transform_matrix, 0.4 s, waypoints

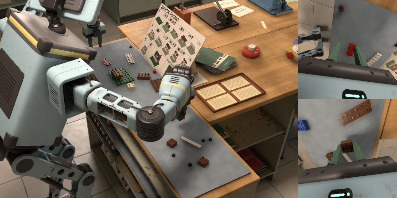R 444 -420 884, 0 -1 -100, 100 -1 0, 30. L 431 258 896, 0 0 -100, 99 -12 0, 40. Base. Camera -414 -1357 1993, 46 62 -63, 80 -60 0
right matrix: 0.012 1.000 0.001 0.444 1.000 -0.012 -0.010 -0.420 -0.010 0.002 -1.000 0.884; gripper: 0.030
left matrix: 0.116 0.993 0.002 0.431 0.993 -0.116 0.003 0.258 0.003 0.001 -1.000 0.896; gripper: 0.040
base: 0.000 0.000 0.000

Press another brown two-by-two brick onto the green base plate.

right matrix: 0.038 0.999 -0.001 0.438 0.999 -0.038 -0.004 -0.271 -0.004 -0.001 -1.000 0.885; gripper: 0.000
left matrix: 0.116 0.993 0.002 0.431 0.993 -0.116 0.002 0.258 0.002 0.002 -1.000 0.896
